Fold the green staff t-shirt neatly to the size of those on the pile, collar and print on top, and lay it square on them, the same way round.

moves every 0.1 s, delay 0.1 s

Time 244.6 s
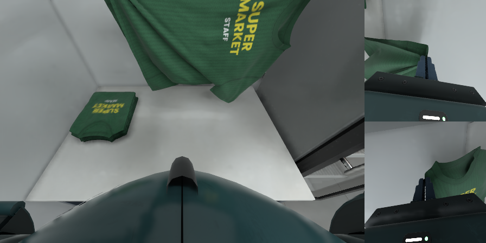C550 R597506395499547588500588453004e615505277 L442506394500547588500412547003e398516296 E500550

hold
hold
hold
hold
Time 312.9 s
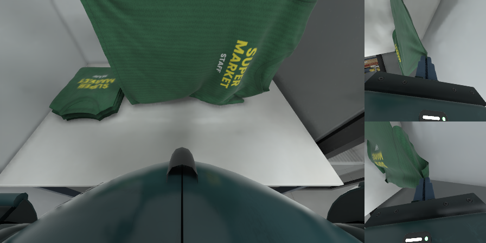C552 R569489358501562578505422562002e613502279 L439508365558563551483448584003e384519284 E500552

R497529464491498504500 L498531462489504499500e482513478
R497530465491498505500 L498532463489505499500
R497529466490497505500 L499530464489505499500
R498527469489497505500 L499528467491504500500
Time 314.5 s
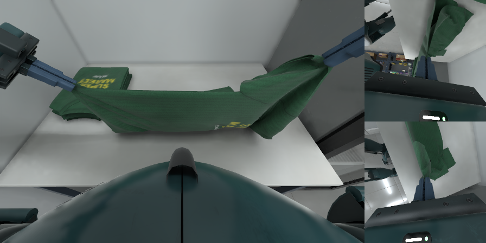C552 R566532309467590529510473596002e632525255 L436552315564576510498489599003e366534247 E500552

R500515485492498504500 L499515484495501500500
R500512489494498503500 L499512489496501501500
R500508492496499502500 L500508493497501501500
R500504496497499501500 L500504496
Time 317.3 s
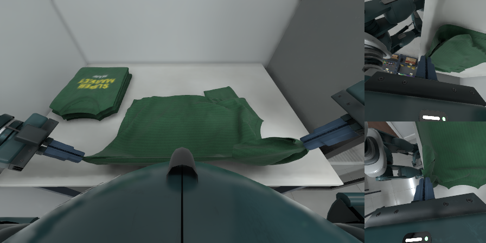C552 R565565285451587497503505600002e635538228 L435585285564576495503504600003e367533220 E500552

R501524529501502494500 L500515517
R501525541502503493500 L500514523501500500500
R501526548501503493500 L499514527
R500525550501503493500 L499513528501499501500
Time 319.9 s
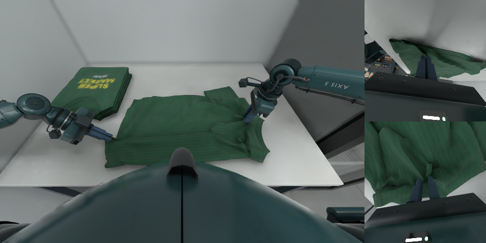C552 R566609338486599503522500597016e621537281 L434610315564576499502500600003e367542252 E500552

R500498500
R500496500500500500515
R501493500
R502490499500499499500
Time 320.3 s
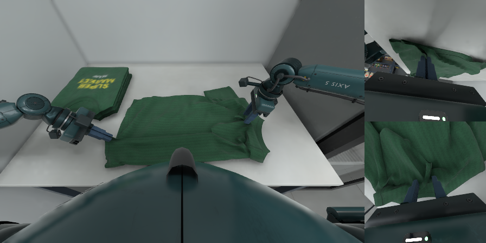C552 R566608338486599503522500597039e621537281 L434610315564576499502500600003e367542252 E500552

R504485497499498498500
R505482495499498498500
R506482492500499497500
R506484488500498497510
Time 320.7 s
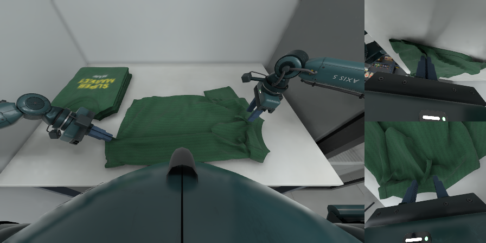C552 R567602337488599502520500598040e622535279 L434610315565576499502500600003e367542252 E500552

R507490485499497497500
R507497481499495497500e507494488
R507501476499495497500
R507502469500494497500
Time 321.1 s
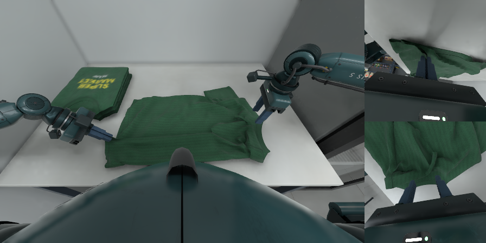C552 R570597331493600502516499599050e625533275 L434610315565576499502500600003e367542252 E500552

R507503463499494497500
R507504458499494497500
R506506458499495497500
R505507461499496498500
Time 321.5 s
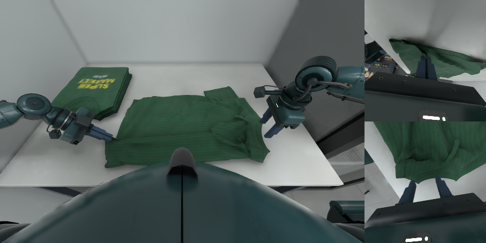C552 R573598315497600501507499600050e630534265 L434610315565576499502500600003e367542252 E500552

R504506468499496498500
R503504478
R502502488
hold
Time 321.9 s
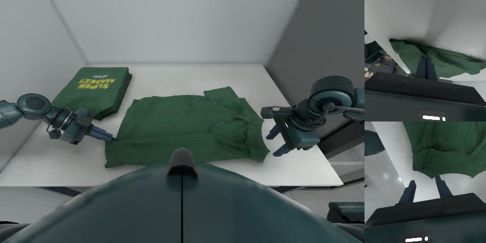C552 R575601302500600500502500600050e633535255 L434610315565576499502500600003e367542252 E500552

R500501500500499500500
hold
R500500500500500500500
R500501500500500500497
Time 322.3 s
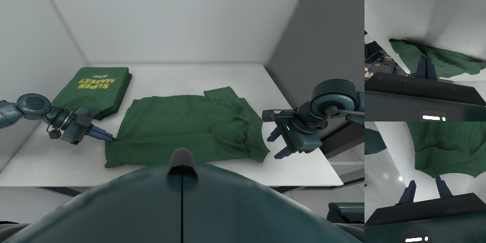C552 R575601301500600500501500600050e633536254 L434610315564576499502500600003e367542252 E500552

R498508498
R497517497
R496520496500499500500
R497518496
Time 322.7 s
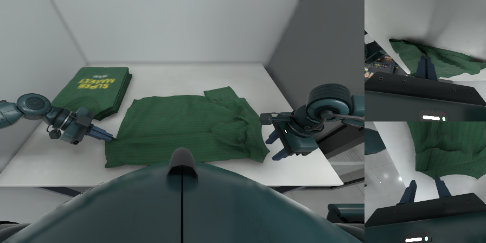C552 R574605300500600500501500600047e633536255 L434610315564576499502500600003e367542252 E500552

R497516497500499500500
R498516498500498500500
R498514499
R499512499500499500500
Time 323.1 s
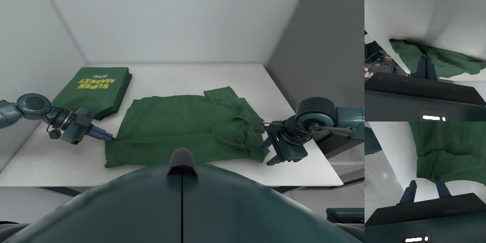C552 R573612299500600500499500600047e632538257 L434610315564576499502500600003e367542252 E500552

R500511499
R500510500
R500509500
R500507500
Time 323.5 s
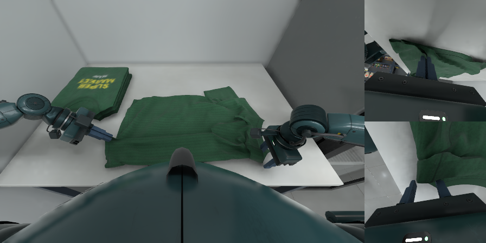C552 R573617298500600500498500600047e632539258 L434610315564576499502500600003e367542252 E500552

R500504500
hold
hold
R500502500499500500491
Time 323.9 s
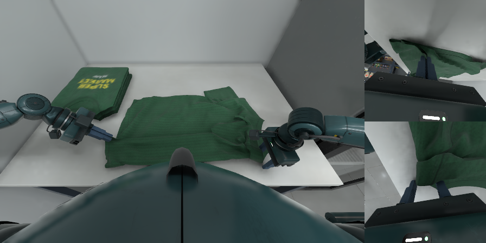C552 R573619299500600501498499600047e632540258 L434610315565576499502500600003e367542252 E500552

hold
hold
hold
R500502498499500501490
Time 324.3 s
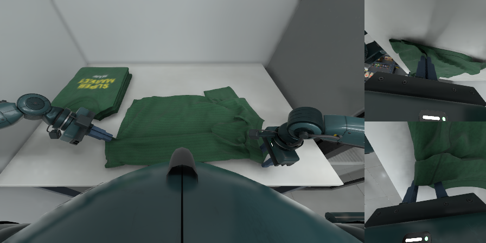C552 R573619299500600501498499600038e632540259 L434610315565576499502500600003e367542252 E500552

hold
R500502498499500500500
Re500496503
hold
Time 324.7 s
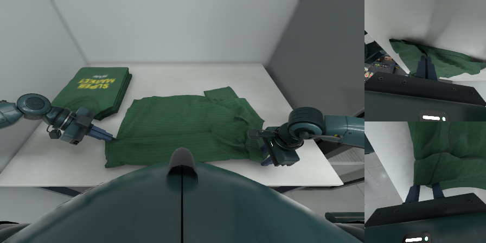C552 R573619299500600501498499600028e632540258 L434610315565576499502500600003e367542252 E500552

hold
hold
R501502498499500500490
hold
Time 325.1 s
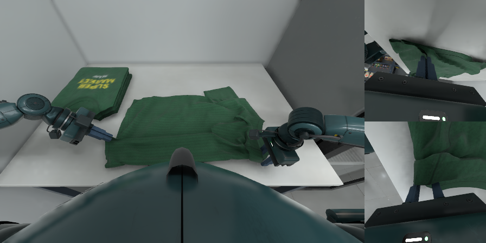C552 R573619299500600501498499600027e632539259 L434610315565576499502500600003e367542252 E500552

hold
R500502499499500500497
hold
hold
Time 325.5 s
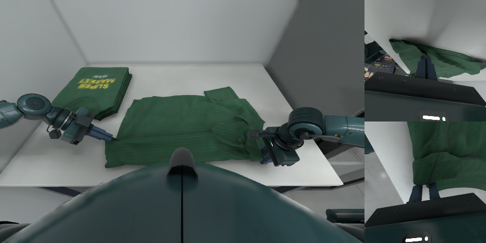C552 R573619299500600501497499600016e632539259 L434610315565576499502500600003e367542252 E500552

R500502498499500500492
hold
hold
hold
R500502499499501500495
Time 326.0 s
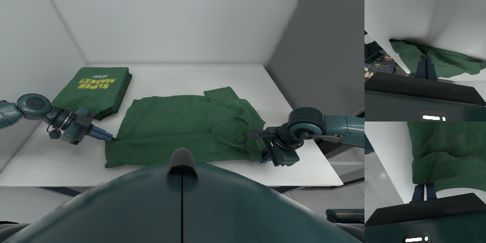C552 R573619299500600501497499600008e632539259 L434610315565576499502500600003e367542252 E500552

R500501499
hold
R501500499
hold
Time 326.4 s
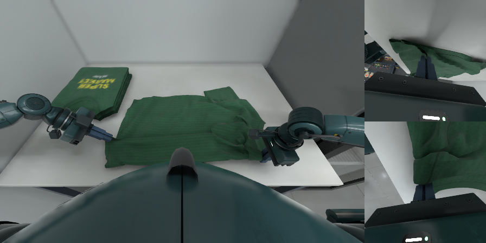C552 R573619299500600500498500600004e632539259 L434610315565576499502500600003e367542252 E500552

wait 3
R501499500
R502496500
R503493500
R505492499
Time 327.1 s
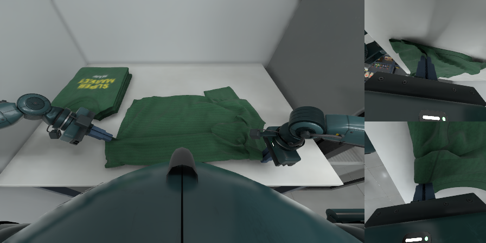C552 R573618298500600500498500600004e632539258 L434610315564576499502500600003e367542252 E500552

R507494499
R509497499
R510498500
R511499499
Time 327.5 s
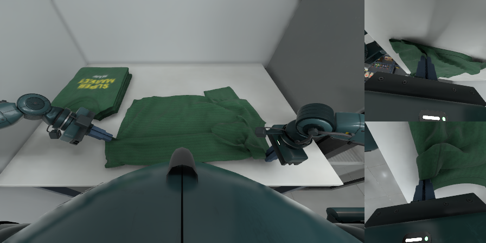C552 R576615298500600500498500600004e633538254 L434610315565576499502500600003e367542252 E500552

R513499499
R514499499
R515500499
R516500499
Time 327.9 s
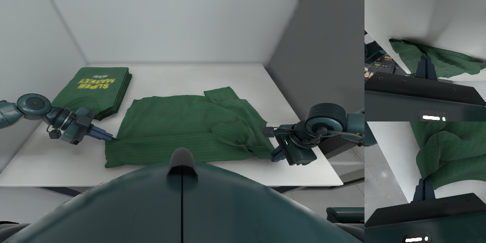C552 R582615298500600500498500600004e634538249 L434610315565576499502500600003e367542252 E500552

R515500499
R514500498
R511500498
R508500499
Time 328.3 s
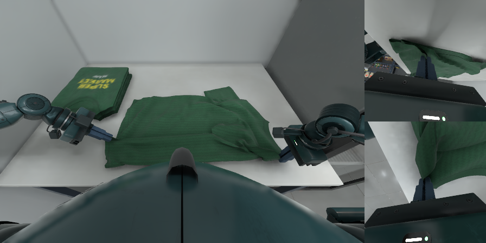C552 R588615297500600500498500600004e635538242 L434610315565576499502500600003e367542252 E500552

hold
hold
hold
hold
R504500499
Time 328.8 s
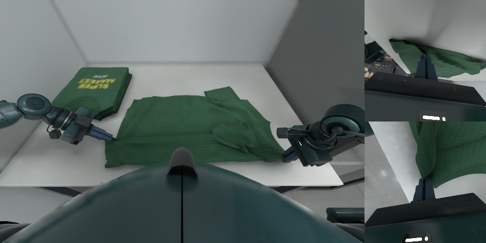C552 R590615297500600500498500600004e635538241 L434610315564576499502500600003e367542252 E500552

R508501499
R510501499
R510501499
R510501499
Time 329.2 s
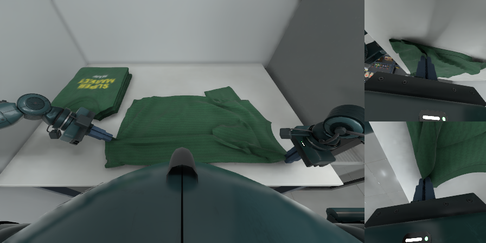C552 R593615297500600500498500600004e635538239 L434610315565576499502500600003e367542252 E500552

R509501499
R506500499
hold
hold
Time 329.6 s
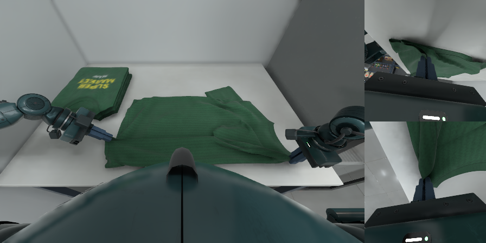C552 R596615296500600500498500600004e635537236 L434610315565576499502500600003e367542252 E500552

hold
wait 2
R500502497 L500503500
R500503495 L500506500
R500503495 L500507500
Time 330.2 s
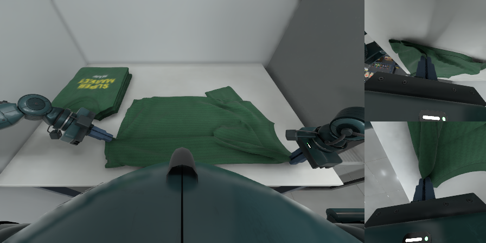C552 R596616295500600500498500600004e635537236 L434611315565576499502500600003e367542252 E500552

R500502497500500500528 L500505500500499500519
R500502498
hold
hold
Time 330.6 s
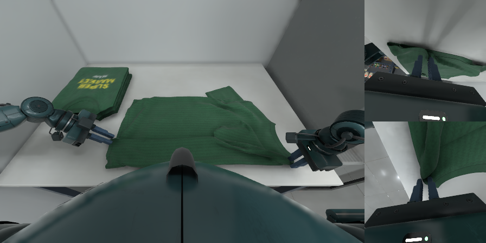C552 R596617294500600500498500600018e635537235 L434612315565576499501500600020e367542252 E500552

hold
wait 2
L500500499
R500499500500500500503 L499500498500500500503
R501495500 L496500499
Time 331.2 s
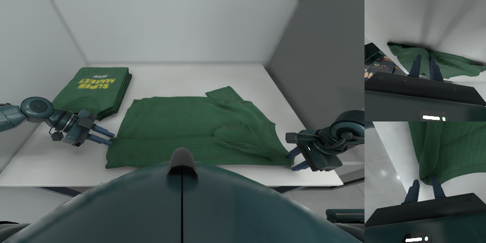C552 R596617294500600500498500600032e635537235 L434612314565576499501500600022e367542252 E500552

R502489500500501500500 L493499500
R503482501500503500500 L488498501
R504477501500504500500 L485497500
R504475502500504500500 L484495500
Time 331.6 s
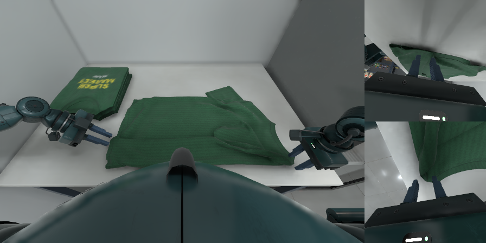C552 R597612294500600500500500600035e635537232 L431612314565576499501500600025e367542251 E500552

R503476503500505500513 L485494501500501501510
R501481505501507500500 L490492501
R500487507501509501500 L494491501500500502500
R497491511503511501500 L498487502500499505500
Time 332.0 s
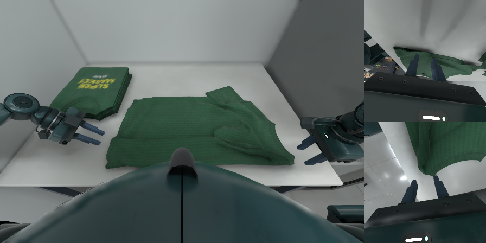C552 R598602296500600501508499600046e635537230 L425609315564577499502500600035e367540248 E500552

R494493517504514501500 L501483505500500507500
R490495523505515502500 L502480507500500507500
R488496527505516502500 L503478508500500506500
R486496531505515501500 L503478509500500506500
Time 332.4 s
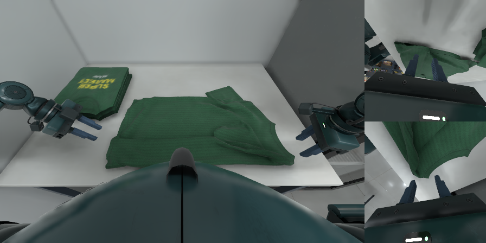C552 R596599303498600506528494596048e635537235 L425602317557582499501500600035e366539248 E500552

R485496534505515501500 L504480511500500506500
R484496537506515502500 L504485512500500507500
R483497538506515502500 L504490512500500507513
R483497538505515502500 L504495513500500507500e504497518
